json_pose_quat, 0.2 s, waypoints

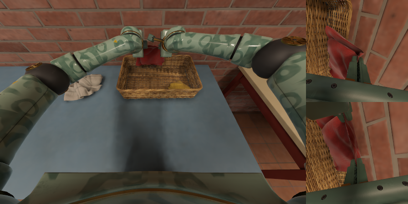R 747 -41 192, 82 22 -53, 54 1 84, 3. L 744 65 192, 84 -8 -54, 54 0 84, 3. Base. Head 0 56. Camera 164 0 496, 56 0 -83, 0 -100 0
{"right": {"position": [0.747, -0.041, 0.192], "rotation": [0.267, 0.577, 0.658, 0.403], "gripper": 0.003}, "left": {"position": [0.744, 0.065, 0.192], "rotation": [0.362, 0.635, 0.606, 0.313], "gripper": 0.003}, "base": [0.000, 0.000, 0.000], "head": [0.001, 0.978]}

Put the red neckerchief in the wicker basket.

{"right": {"position": [0.757, -0.041, 0.163], "rotation": [0.267, 0.577, 0.659, 0.403], "gripper": 0.000}, "left": {"position": [0.753, 0.065, 0.165], "rotation": [0.362, 0.635, 0.607, 0.312], "gripper": 0.001}}
